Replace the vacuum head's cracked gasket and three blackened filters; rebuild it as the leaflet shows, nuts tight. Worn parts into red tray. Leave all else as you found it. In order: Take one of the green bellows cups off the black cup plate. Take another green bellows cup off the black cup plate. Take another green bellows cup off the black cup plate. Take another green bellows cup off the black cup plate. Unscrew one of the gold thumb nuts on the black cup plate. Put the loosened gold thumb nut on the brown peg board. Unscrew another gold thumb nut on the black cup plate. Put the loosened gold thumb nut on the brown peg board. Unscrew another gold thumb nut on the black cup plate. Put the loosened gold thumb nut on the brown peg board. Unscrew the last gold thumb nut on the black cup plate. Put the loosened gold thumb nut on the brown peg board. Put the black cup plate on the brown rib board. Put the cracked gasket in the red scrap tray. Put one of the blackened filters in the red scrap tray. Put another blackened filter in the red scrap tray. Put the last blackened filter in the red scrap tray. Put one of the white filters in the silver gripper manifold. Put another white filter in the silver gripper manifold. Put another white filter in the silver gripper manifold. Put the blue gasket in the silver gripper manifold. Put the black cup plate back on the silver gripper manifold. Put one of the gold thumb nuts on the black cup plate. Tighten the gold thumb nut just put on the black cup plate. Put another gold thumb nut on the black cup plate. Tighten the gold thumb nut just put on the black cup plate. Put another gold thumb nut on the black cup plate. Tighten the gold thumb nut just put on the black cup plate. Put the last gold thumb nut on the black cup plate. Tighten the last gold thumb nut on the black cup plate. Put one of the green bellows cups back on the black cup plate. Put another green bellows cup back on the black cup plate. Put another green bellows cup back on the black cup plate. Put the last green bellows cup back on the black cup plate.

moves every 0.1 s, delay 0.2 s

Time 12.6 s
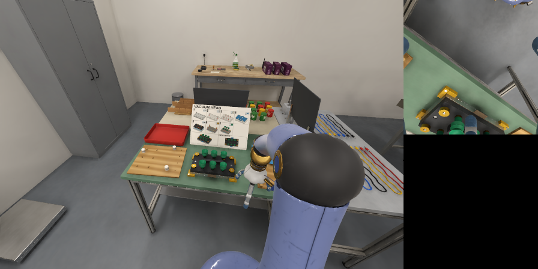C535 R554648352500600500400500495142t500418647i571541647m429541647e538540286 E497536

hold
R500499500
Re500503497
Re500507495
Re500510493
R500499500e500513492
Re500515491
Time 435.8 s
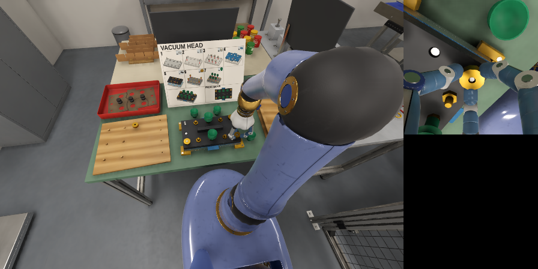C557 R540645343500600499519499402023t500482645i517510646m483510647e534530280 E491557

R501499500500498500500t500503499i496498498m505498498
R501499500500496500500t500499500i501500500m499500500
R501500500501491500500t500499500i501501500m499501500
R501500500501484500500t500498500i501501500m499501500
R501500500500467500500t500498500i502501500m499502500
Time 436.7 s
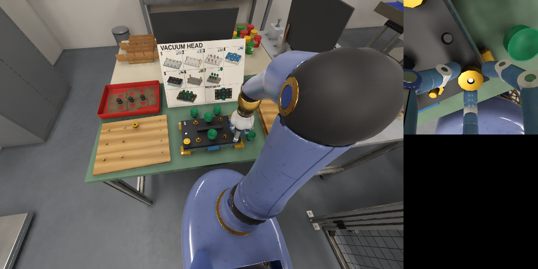C557 R540645343501600500578500437032t500477646i521512647m479512647e534530280 E491557

R500500500500443500500t500498501
R500500500500443499500
R501500500500444499500
R500500500499443500500t500499500
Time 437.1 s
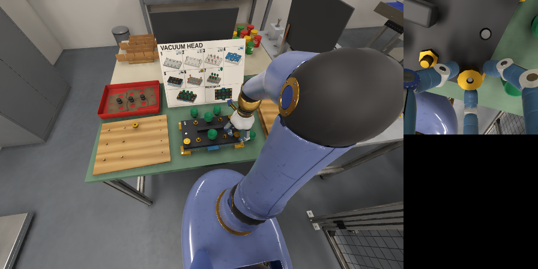C557 R540645343500600501598499517034t500475646i522513647m478513647e534530280 E491557

R500499500499443500500
R500499500500444500500
R500500500500444500500
R500500500500444500500
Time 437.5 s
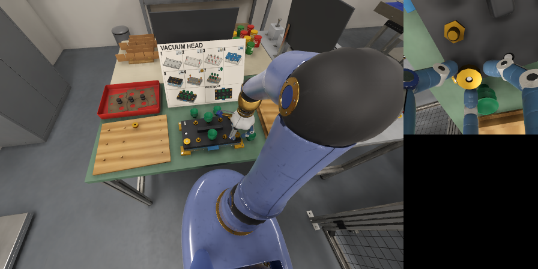C557 R540644342500600500551500586035t500474646i522513647m478513647e534530279 E491557

R500500500500444499500
R500500500500443499500
R500500500499444500500
R500500500499443500500
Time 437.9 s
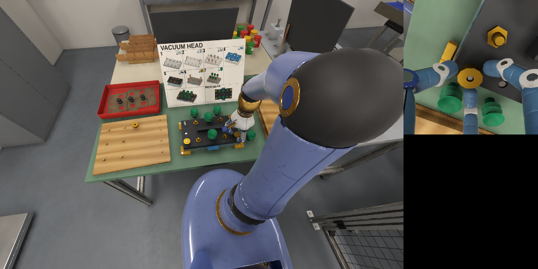C557 R540645343500600501469499595035t500474646i522513647m478513647e534530280 E491557

R500500500500443500500
R500500500500443500500
R500500500500443499500
R500499500500444499500
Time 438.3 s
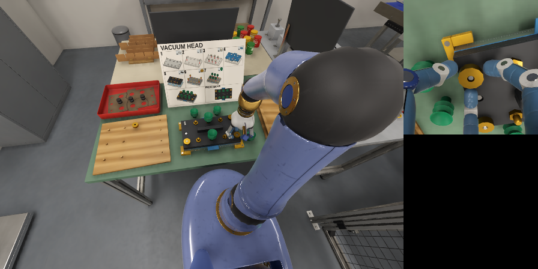C557 R540645342499600500408499538035t500474646i522513647m478513647e534530280 E491557

R500499500500443500500
R500500500500443500500
R500500500500443500500
R500500500500443500500
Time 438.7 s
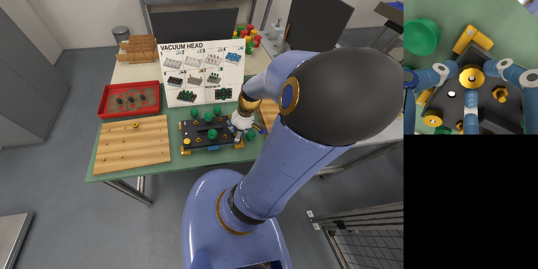C557 R540645343500600500410500456035t500474646i522513647m478513647e534530280 E491557

R501500500500447500500
R500500500500467499500
hold
R500500500500498500500
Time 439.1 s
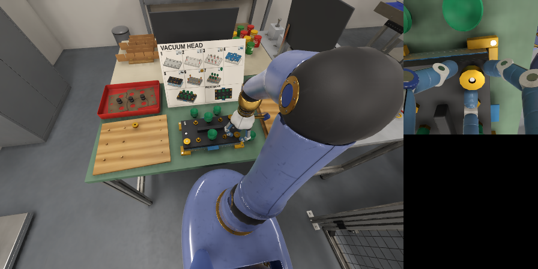C557 R540645343500600499461499408035t500474646i522513647m478513647e534530280 E491557

hold
hold
Rt500502500i497499500m503498499
Rt500504500i495497500m505497499
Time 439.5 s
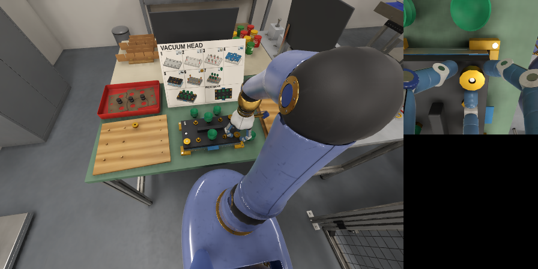C557 R540645343500600499463499407035t500474646i522513647m478513647e534530280 E491557

Rt500504500m505497500
Rt500504500i495497500m504497500
R500499500t500504501i500500499m499500500
Rt500504500i500500499
Rt500505500
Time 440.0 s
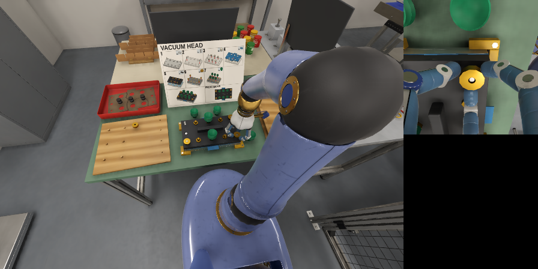C557 R540645343500600499462499407027t500479646i519511647m481511647e534530280 E491557

Rt500502499i496498499m504498499
Rt500506497i489494496m511494496
Rt500511494i483490492m517491492
R500500500500504500500t500513494i482489491m518490491
R500500500500525500500t500509496i488492494m512494494
R500500500501546500500i488493494
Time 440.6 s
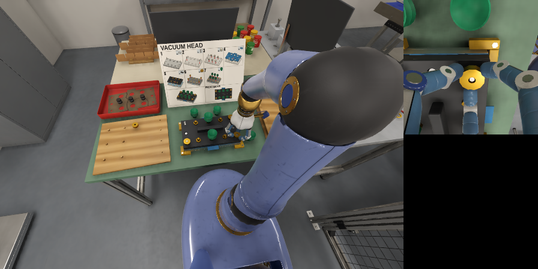C557 R540645343500600499462499408023t500482646i518511647m481510646e534530280 E491557

R500500500501556500500i486493493
R500500500500559501500t500510495i484493492m513492493
R500500500500558501500t500512495i482492492m514491493
R500500500500557500500t500513494i481492491m515491492
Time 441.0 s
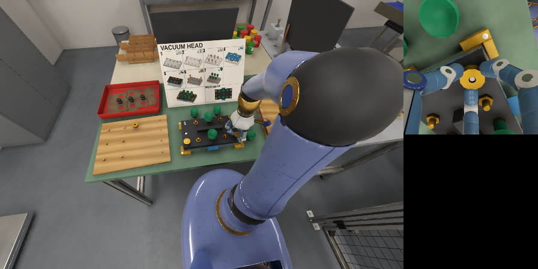C557 R540645343500600500412500453023t500482646i519509647m483510646e534530280 E491557

R499500500500558500500
R499500501500558501500
R499499501500559501500
R499500501500559500500
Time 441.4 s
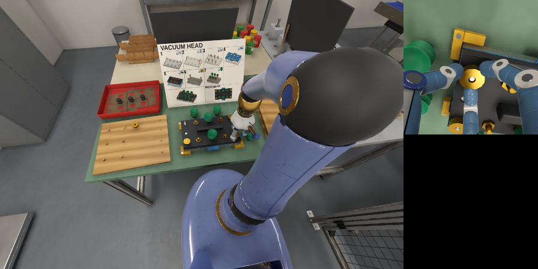C557 R540645342500600500407500537023t500482646i519509646m483510646e534530280 E491557

R500500501501558500500
R500499502501558500500
R499500502501558500500
R500500502501559500500
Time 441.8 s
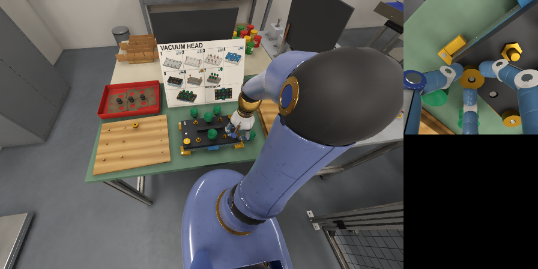C557 R540645342500600500469500595023t500482646i519509646m483509646e534530280 E491557

R500499502501559501500
R500500502501559501500
R500500502500559500500
R501500502500558500500
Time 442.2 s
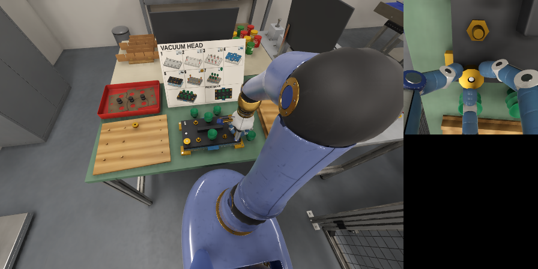C557 R540645342500600500553500585023t500482646i518509646m482509646e534530280 E491557

R501500502501558500500
R501500502501559500500
R501500502500558500500
R501500502500559500500
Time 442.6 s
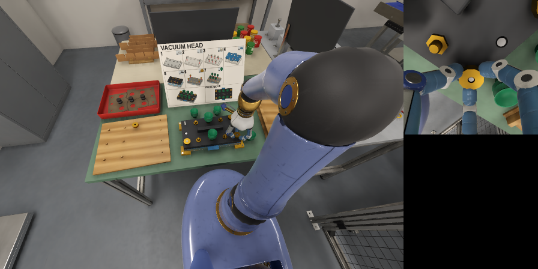C557 R540645342500600500599500513023t500482646i518509646m482509646e534530280 E491557

R501500501501558500500
R501500501501558500500
R501500501500558500500
R501500501500554500500t501513494i484491492m516493493
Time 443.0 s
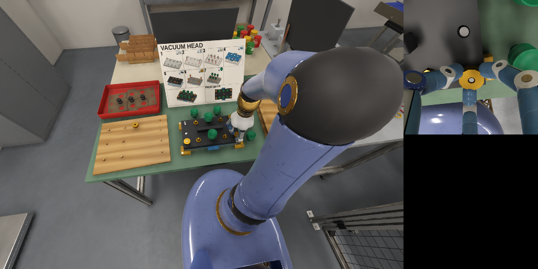C557 R540645342500600500573500432023t500482646i518509646m482509646e534530280 E491557

R501500501500535500500
hold
R501500500
hold
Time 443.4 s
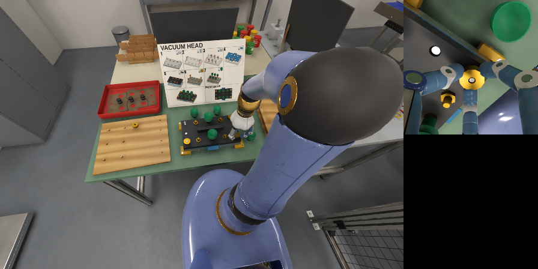C557 R540645343500600500519500402023t500482646i518510647m482510646e534530280 E491557

Rt501509496i487493494m512494494
R501500500500499500500t500503498i495498498m504498498
R501500500500497500500t500499500i501500500m499500500
R501500500500491500500t500499500i501501500m499501500
R501500500500483500500t500498500i502501500m499501500
R501500500500467500500t500498500i502501500m499502500
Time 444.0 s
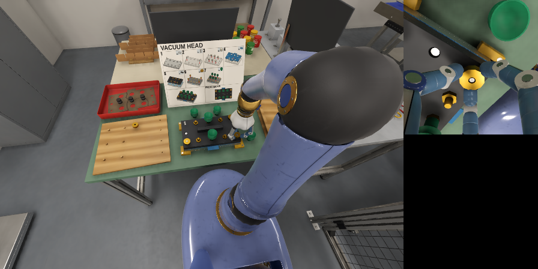C557 R540645343500600500522500403026t500481646i519510647m480510647e534530280 E491557

R500500500500452500500t500494500i504502500m497503500
R500500500500445500500i503502500
R500500500500443499500m499501500
R500500500500444499500i500501500
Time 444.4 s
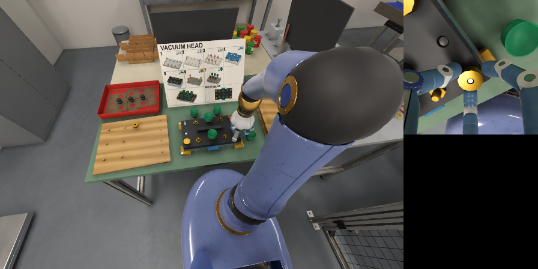C557 R540645343500600500571500429033t500477646i522512647m478513647e534530280 E491557

R500499500500443500500
R500499500500443500500
R500500500500444500500
R500500500500443500500
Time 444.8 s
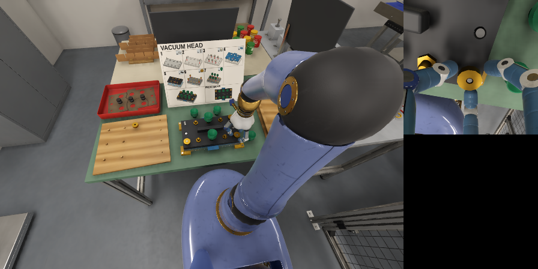C557 R540645343500600500600500507036t500474646i523513647m477513647e534530280 E491557

R500500500499443500500
R500500499499443500500
R500500500500443500500
R500500500500443500500
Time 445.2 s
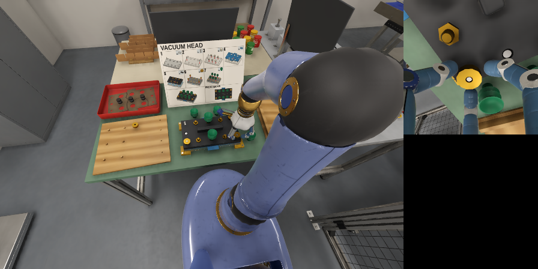C557 R540645342500600500560500580036t500474646i522513647m477513647e534530280 E491557

R500500500500444499500
R500500500500443499500
R501499500500444500500
R501500500500443500500
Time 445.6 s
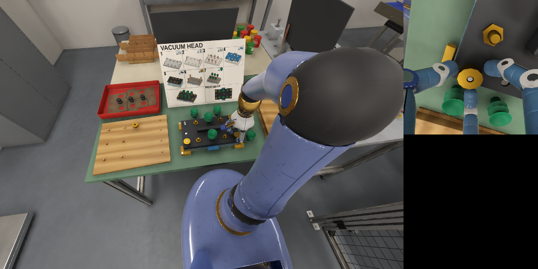C557 R540645342500600500479500598036t500474646i522513647m478513647e534530280 E491557

R500500500500444500500
R499500500500443499500
R500500500500443499500
R500500500500443499500
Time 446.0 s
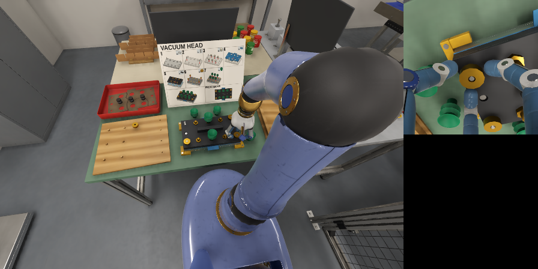C557 R540645342499600500413499549036t500474646i522513647m478513647e534530280 E491557

R500499500500443500500
R500499500500444500500
R500500500500443499500
R500500500500442499500
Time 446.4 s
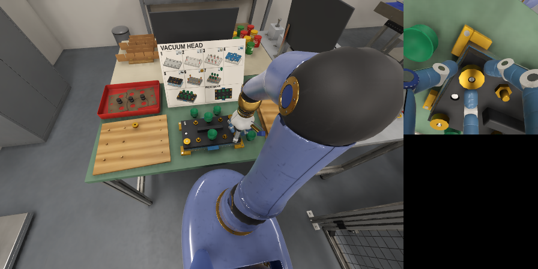C557 R540645342499600500406499466036t500474646i522513647m478513647e534530280 E491557

R500500499500447500500
R500500499500467500500
R500500500500488500500
hold
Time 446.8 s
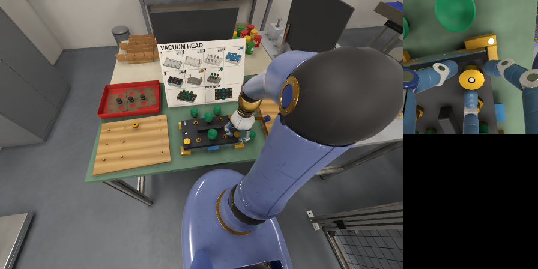C557 R540645342500600500458500409036t500474646i522513647m478513647e534530280 E491557

hold
Rt500502500i497498500m503498500
Rt500505500i495497500m505497500
hold
Rt500505500i495497500m505497500
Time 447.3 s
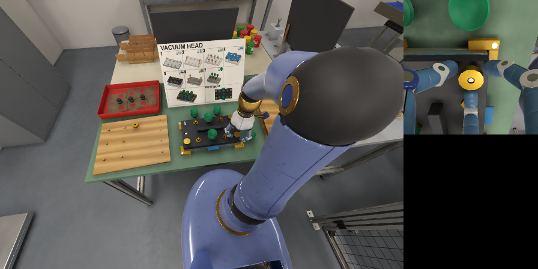C557 R540645342500600500462500407033t500475646i521513647m479512647e534530280 E491557

Rt500505500i499499499m501499499
Rt500505500
Rt500503498i494496497m506496497
Rt500507496i487492494m513492494
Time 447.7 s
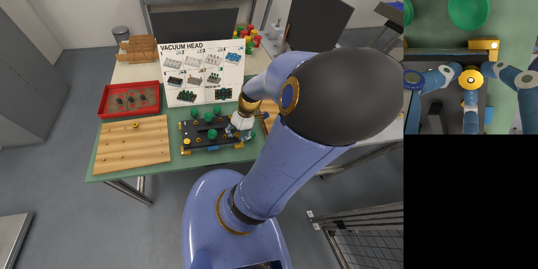C557 R540645342500600500462500408025t500481647i518511647m481511647e534530280 E491557

Rt500511494i482489491m519489491
Rt500512494i482490491
R500499500500504500500
R501499500500524500500
R501499500500546500500
R500499501500556500500
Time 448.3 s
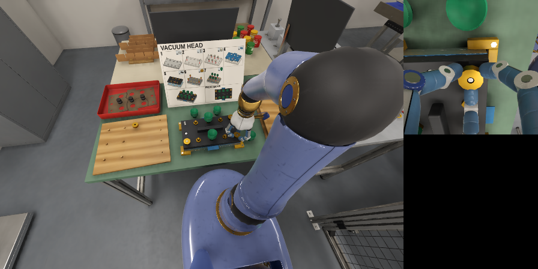C557 R540645342500600500448500414023t500481646i517510646m483511647e534530280 E491557

R500499501500558500500
R501499500500558500500
R501499500500558500500
R501500500500559500500
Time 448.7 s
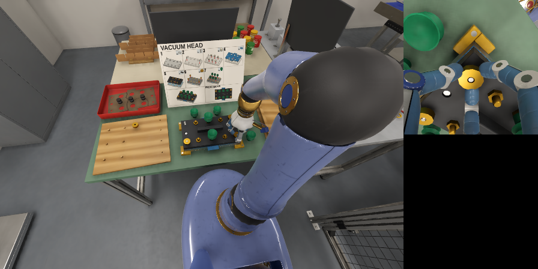C557 R540645342500600500402500483023t500481646i517510647m484511647e534530280 E491557

R501500500500558500500i482491491m515488491
R501499500500558500500
R501499500501559501500
R501500500501559501500
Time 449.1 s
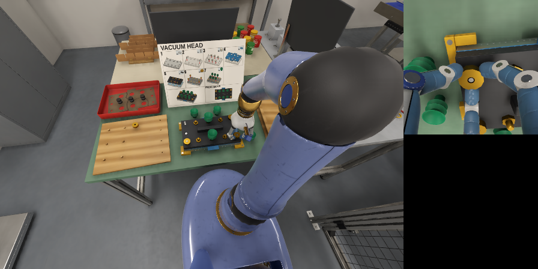C557 R540645342500600500424500564023t500481646i517510647m484511647e534530280 E491557

R501499500500559500500
R501499500499558500500
R501500500500558500500
R501500500500558500500
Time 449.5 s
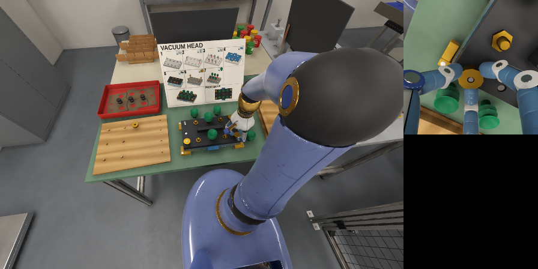C557 R540645342500600500502500600023t500481646i518510647m484510646e534530280 E491557

R501499500500558500500
R501499500501558500500
R501499500501559500500
R500500500500559501500t500513494i482493491
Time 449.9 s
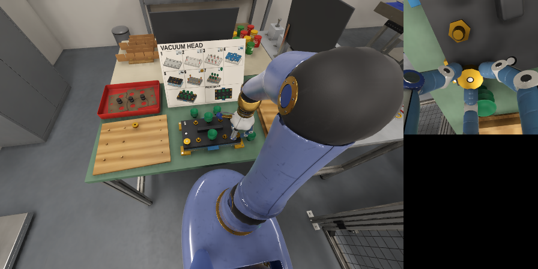C557 R540645342501600500577499564023t500480646i517509646m483510646e534530280 E491557

R500500500500559501500
R500499500500559500500
R500499500500559500500
R500500500500558500500
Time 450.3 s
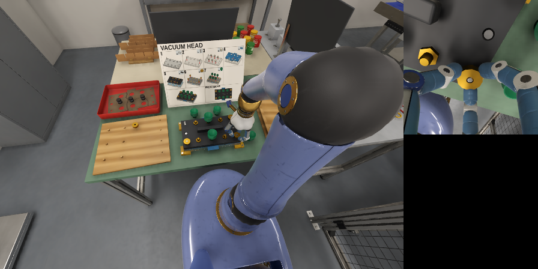C557 R540645342500600500598500480023t500480646i517510646m483509646e534530280 E491557

R500500500501558500500
R500499500500558500500
R500499500500554500500i484491491m515489491
R500500501500533500500
